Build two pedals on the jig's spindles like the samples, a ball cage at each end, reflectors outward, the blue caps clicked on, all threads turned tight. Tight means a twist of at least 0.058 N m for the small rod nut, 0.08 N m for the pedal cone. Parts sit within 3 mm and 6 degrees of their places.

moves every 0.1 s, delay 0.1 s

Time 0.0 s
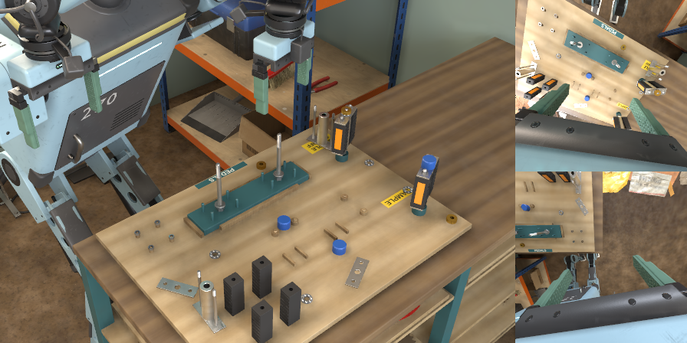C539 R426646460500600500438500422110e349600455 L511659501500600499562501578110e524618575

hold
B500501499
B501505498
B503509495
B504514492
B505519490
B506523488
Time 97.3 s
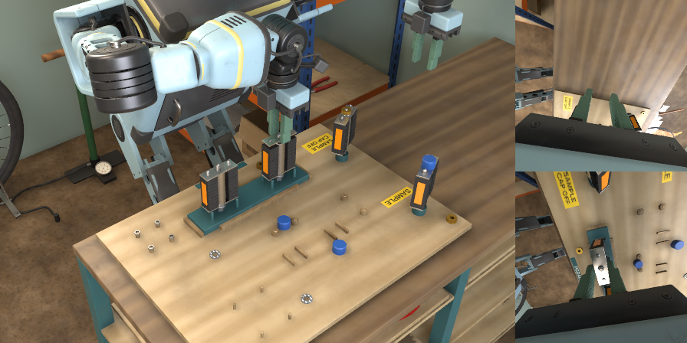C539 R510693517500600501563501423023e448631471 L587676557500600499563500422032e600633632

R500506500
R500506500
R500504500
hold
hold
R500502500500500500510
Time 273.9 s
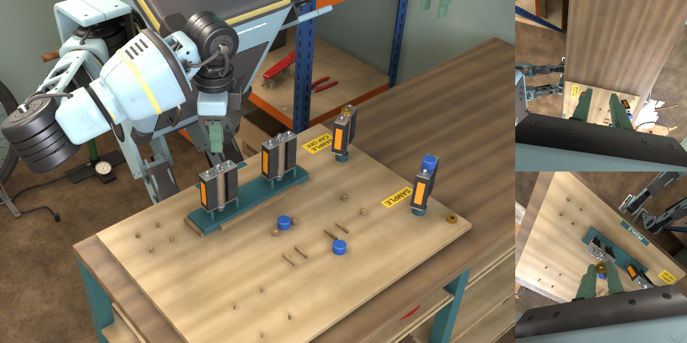C539 R481681493501600500503500600019e415652462 L587647557499600499563500422032e598628624

hold
hold
R500507500e497496501
R500515501e492495501
R499517501
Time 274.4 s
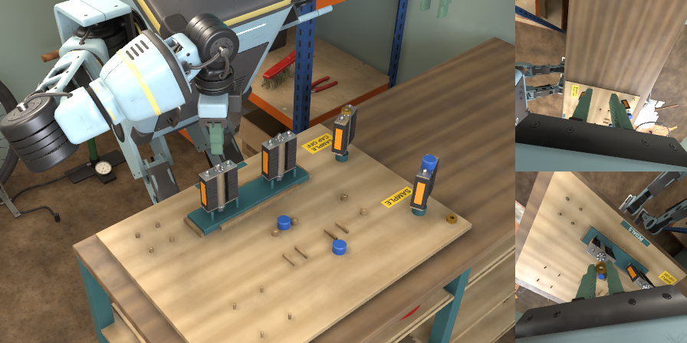C539 R481683493500600500502500600019e414652462 L587647557499600499563500422032e598628624

R499515500
R500513500
R500510500
R500507500
R500506500
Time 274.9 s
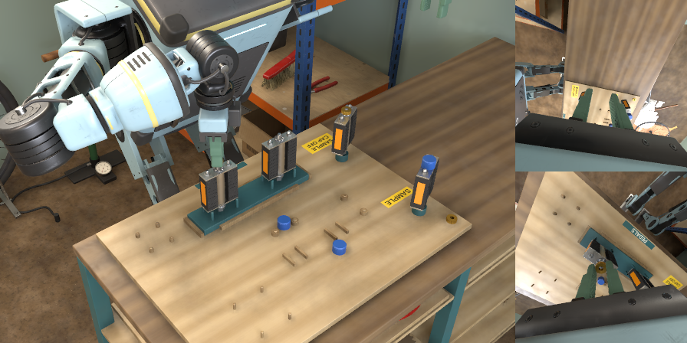C539 R481690493501600500502500600019e412654462 L587647557499600499563500422032e598628624

R500505500
R500505500
R500503500
hold
hold
R500503500500518500500
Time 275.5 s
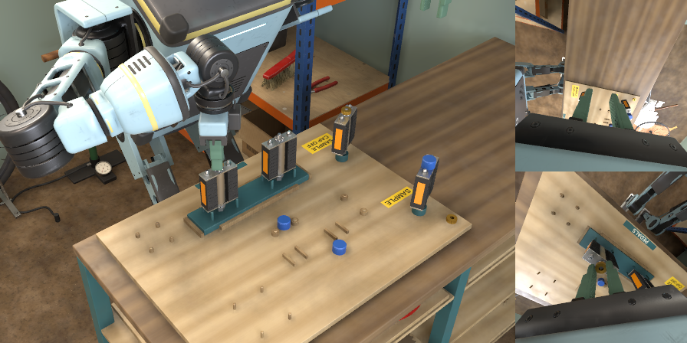C539 R481691493501600500502500600019e412655462 L587646557499600499563500422032e598628624

R500503500500537500500
R500503500500549500500e498493501
R500503500500556500500
R500503500500558500500
R500503500500559500500
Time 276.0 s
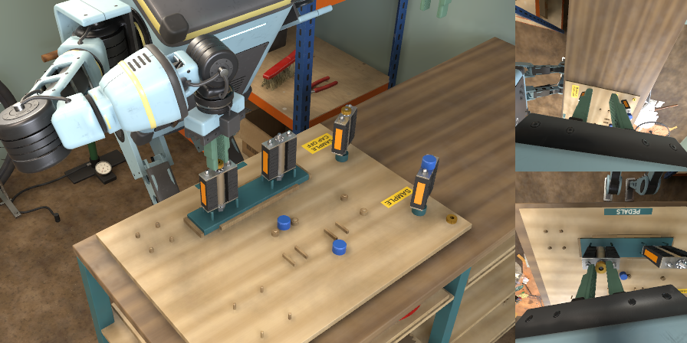C539 R481691493501600500571499571019e411652463 L587646557499600499563500422032e598628624

R500503500500559501500e499495500
R500503500500560501500
R500503500500559500500e499493501
R500503500500559500500
R500503500501559500500
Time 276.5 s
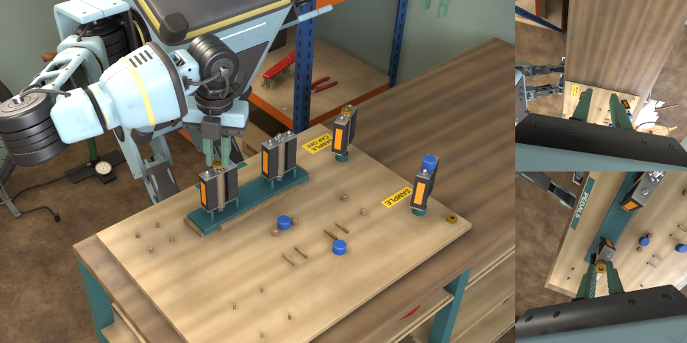C539 R481691493500600499596499472019e411650463 L587646557499600499563500422032e598628624

R500503500501559500500e498493502
R500503500500559500500
R500503500500559501500
R500503500501559500500e499494502
R500503500501559500500
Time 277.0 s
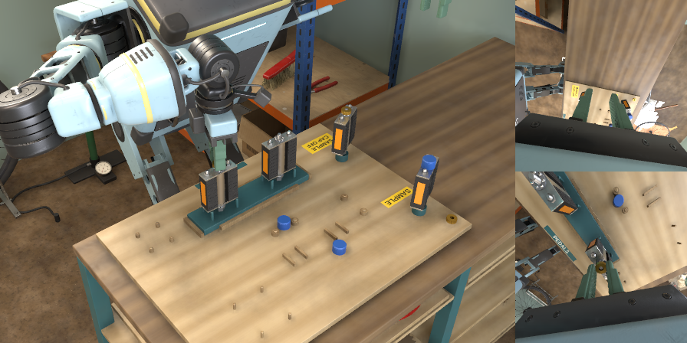C539 R481691493500600500521500402019e410646464 L587646557499600499563500422032e598628624

R500503500500558500500
R500503500500559500500
R500503499501559500500e497493502
R500503499501560500500
R500502499500559500500
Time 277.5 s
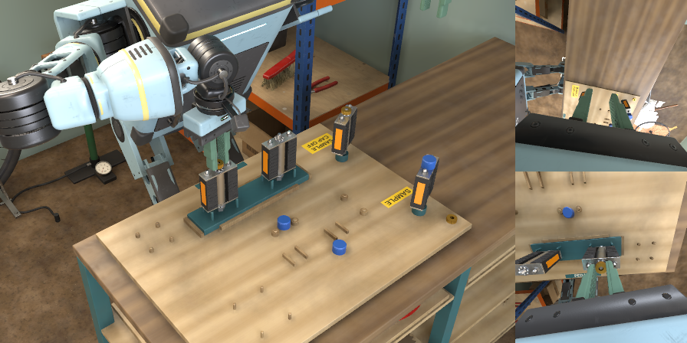C539 R481691493501600501424501434019e409643464 L587646557499600499563500422032e598628624

R500502499500559500500e498493502
R500502499500558500500
R500501499500559500500
R500501499500559500500e499493502
R500500499500556500500
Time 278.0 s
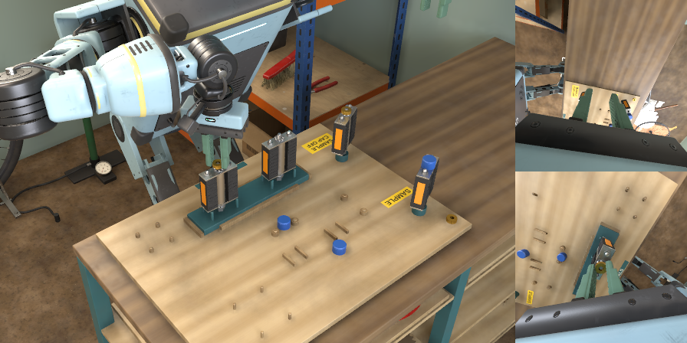C539 R481691493501600501407501536019e408639465 L587647557499600499563500422032e598628624

R500500499500546500500
R500500499500535500500e498485505
R500500499500521500500e498480507
R500500499500510500500
hold
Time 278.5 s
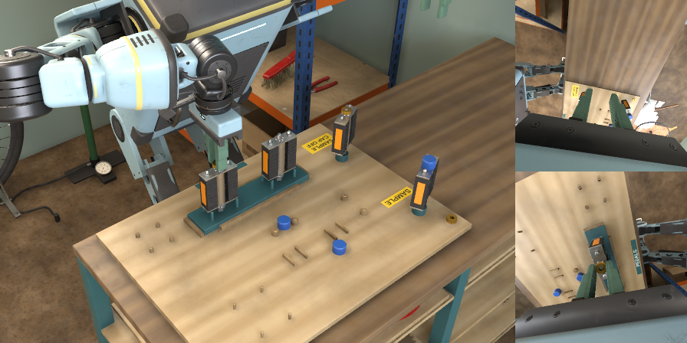C539 R481691493501600500447500585019e407633467 L587647557499600499563500422032e598628624

hold
R500500499500500500510
hold
hold
hold
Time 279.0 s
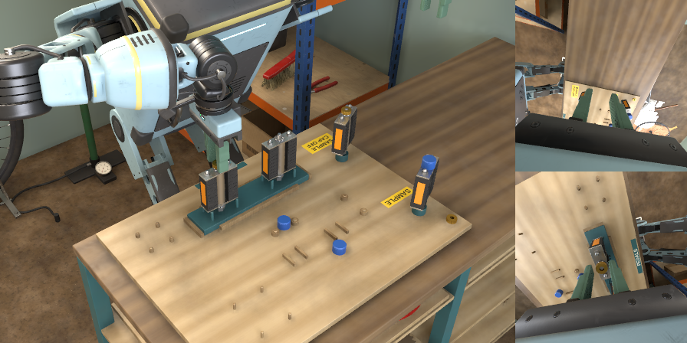C539 R481691493501600501448500585029e407633468 L587646557499600499563500422032e598628624

R500500500500494500500
R500500501500478500500
R500500500500462501500
R500500500499451501500e503504498
R500500500500445500500
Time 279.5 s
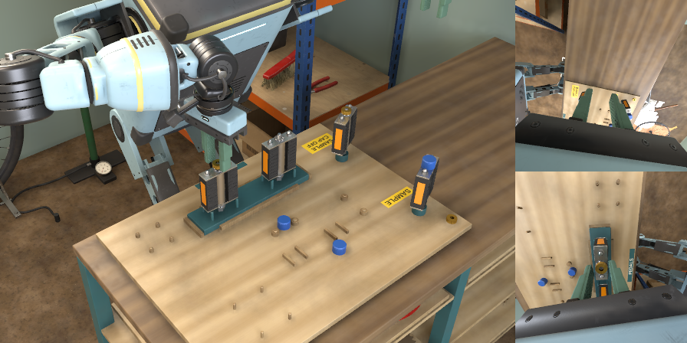C539 R481691493500600501419500559029e408634467 L587646557499600499563500422032e598628624

R500500501500443500500
R500500500500443500500
R500500500500441500500e500506498
R500500500500442500500
R500500500500443500500
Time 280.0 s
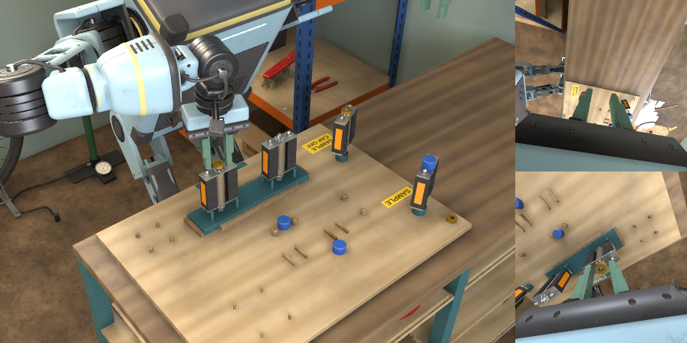C539 R481691493500600500409500459029e408638466 L587647557499600499563500422032e598628624

R500500500500442500500e501507498
R500500500500442500500
R500500500500442500500
R500501500500442500500e500507498
R500500500500442500500
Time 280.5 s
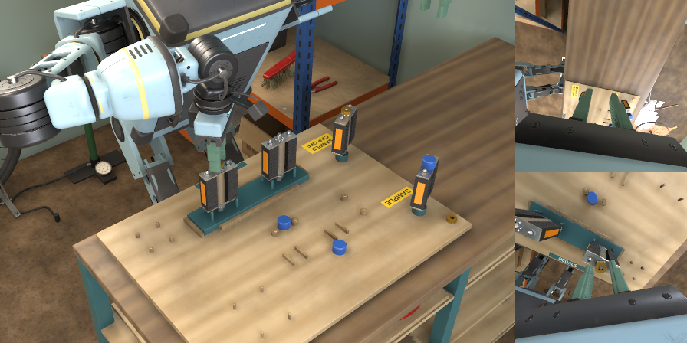C539 R481691493501600500492501400029e409642465 L587646557499600499563500422032e598628624

R500500500500442500500e501504499
R500500500500442500500
R501500500500442500500
R500500500500442500500e502505499
R500500500500442500500
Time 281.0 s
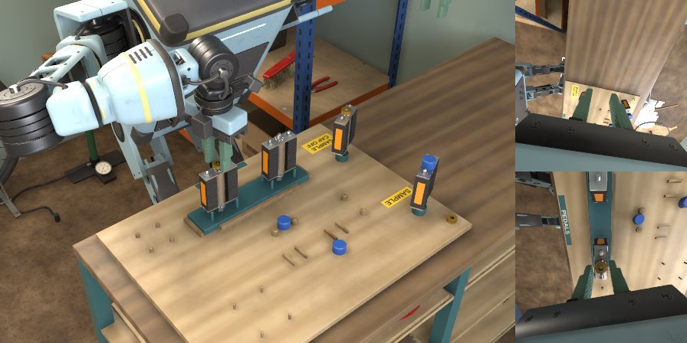C539 R481691493500600501584500445029e410646464 L587647557499600499563500422032e598628624

R500500500500443500500
R500500500500442500500
R500500500500443499500e501504500
R500501500500442499500
R500500500500442500500
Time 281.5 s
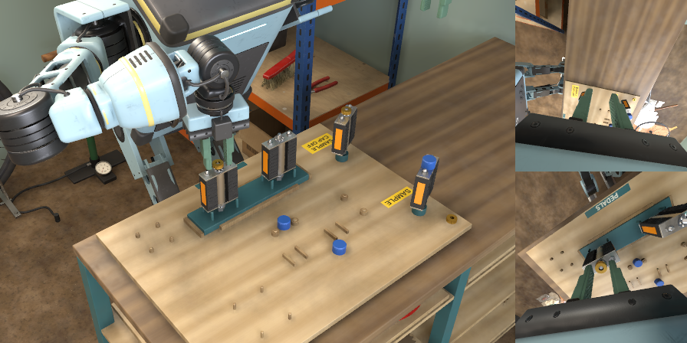C539 R481691493501600501589499546029e410649463 L587647557499600499563500422032e598628624

R500500500500443500500e502506499
R500500500500445500500
R500500500500454500500
R500500500500468500471
R500500500500484500500
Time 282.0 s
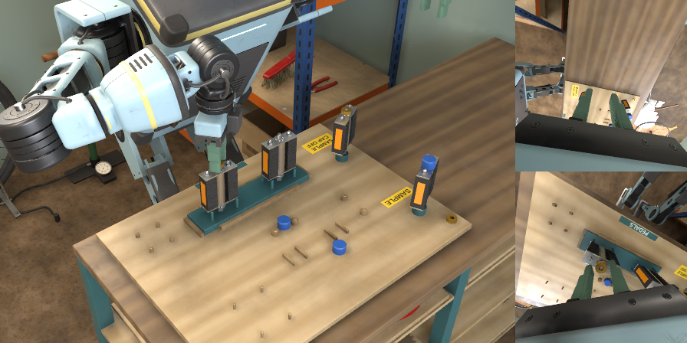C539 R481691493500600500515500599026e411652463 L587646557499600499563500422032e598628624

R500500500500495500500
hold
R500500500500505500500
R500500500500521500500e499494501
R500500500500538500500
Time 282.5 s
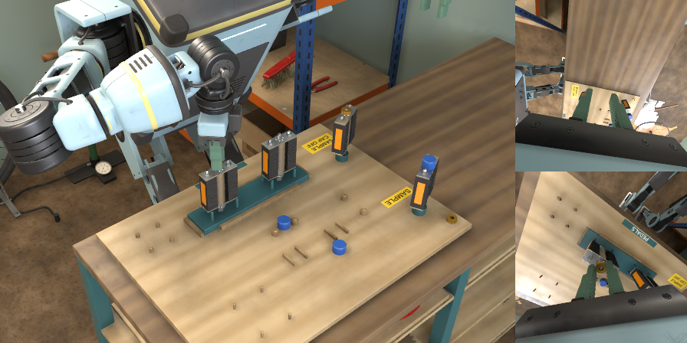C539 R481691493500600500512500599019e412653463 L587646557499600499563500422032e598628624

R500500500500549500500
R500500500500554500500e498493500
R500500500500556500500
R500500500500557500500
R500500500500556500500e497494501
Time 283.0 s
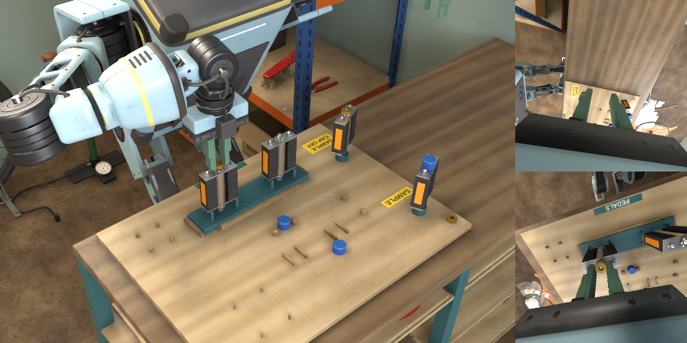C539 R481691493501600500587499549019e411649463 L587647557499600499563500422032e598628624

R500500500500557500500
R500500500500558500500
R500500500500557500500e500492502
R500500500500556500500
R500500500500557500500
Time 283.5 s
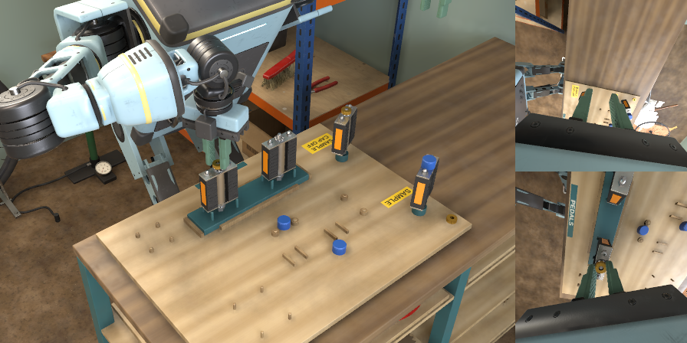C539 R481691493501600500586499449019e410646464 L587646557499600499563500422032e598628624

R500500500500558500500e500492502
R500500500500557500500
R500500500500557500500
R500500500501557500500e498493502
R500500500501557500500
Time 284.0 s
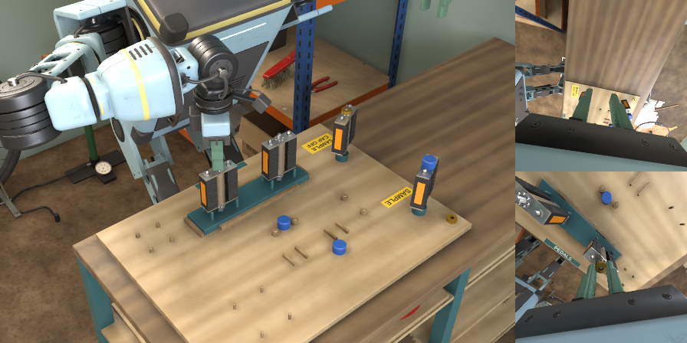C539 R481691493500600500498500400019e409643464 L587647557499600499563500422032e598628624

R500500500500557500500
R500500499500557500500e499493502
R500500499500557500500
R500500499500557500500e499491503
R500500499500557500500
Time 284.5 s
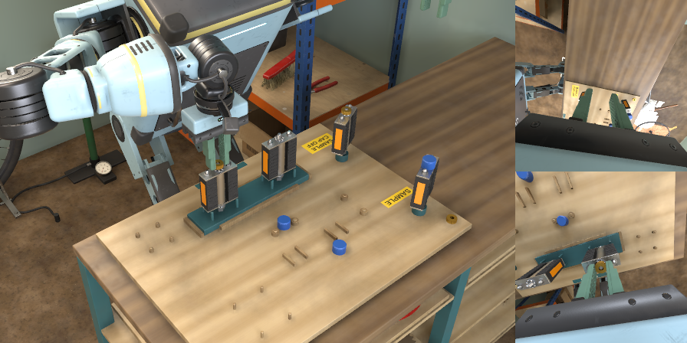C539 R481691493500600500412501452019e408639465 L587646557499600499563500422032e598628624

R500500499500557500500
R500500499500558500500e500491503
R500500499500558500500
R500500499500553500500
R500500499500544500500
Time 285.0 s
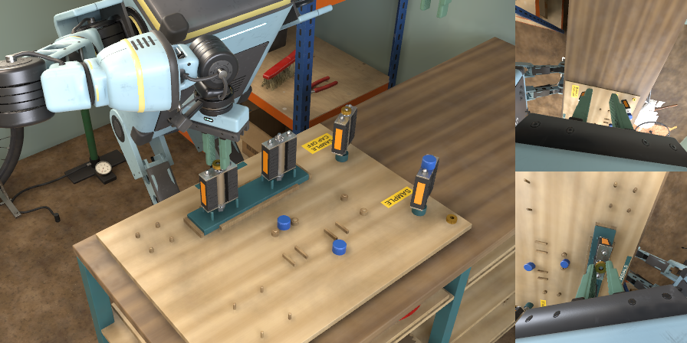C539 R481692493501600501415500552019e408635467 L587646557499600499563500422032e598628624

R500500499500532500500e499494502
R499500499500517500500
hold
hold
hold
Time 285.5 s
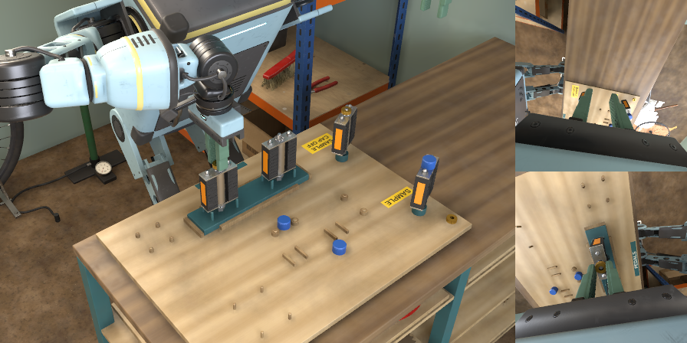C539 R481692493501600501441500581019e408633467 L587647557499600499563500422032e598628624

R500500499499500500510
hold
hold
hold
R500500500500494500500
R500500500500478500500
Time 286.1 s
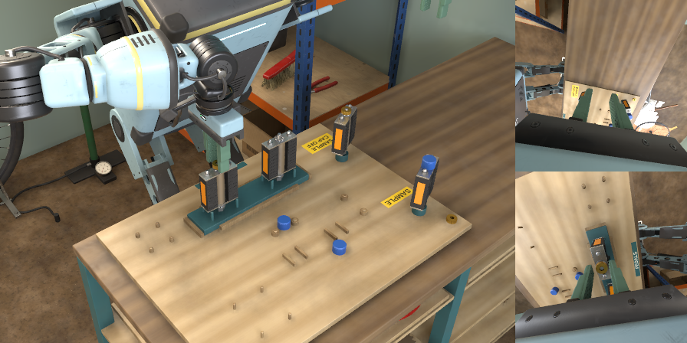C539 R481692493501600500441501581029e408633467 L587647557499600499563500422032e598628624

R500499500500462500500
R500499500500450501500e501505498
R500500500500445501500
R500500500500443500500
R500500500500443500500e501506498
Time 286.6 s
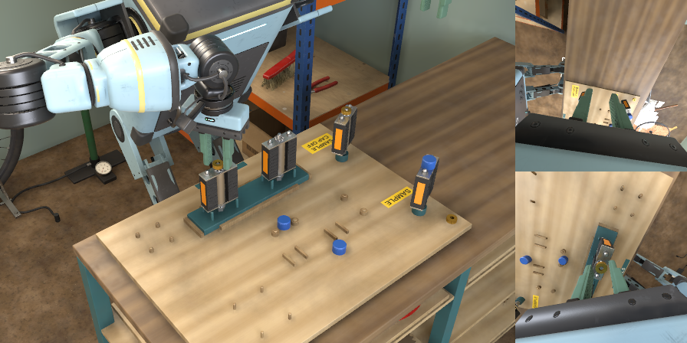C539 R481691493500600500403500523029e408636466 L587647557499600499563500422032e598628624

R500501500500442500500
R500500500500443500500
R500500500500443500500e500507498
R500500500500442500500
R500500501500442500500
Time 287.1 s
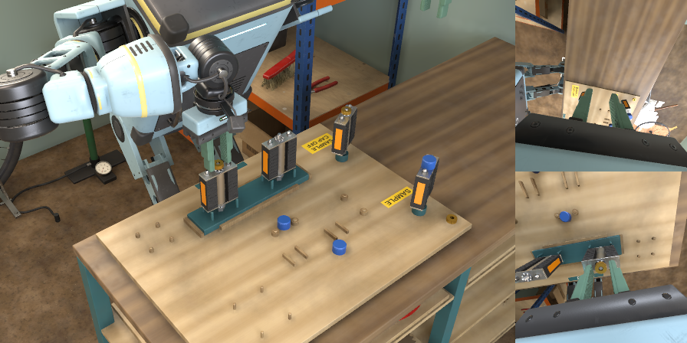C539 R481691493501600500433501426029e409640465 L587647557499600499563500422032e598628624

R500500500500442500500e501507498
R500500500500443500500
R500500500500442500500e501504499
R500501500500442500500
R500500500500442500500
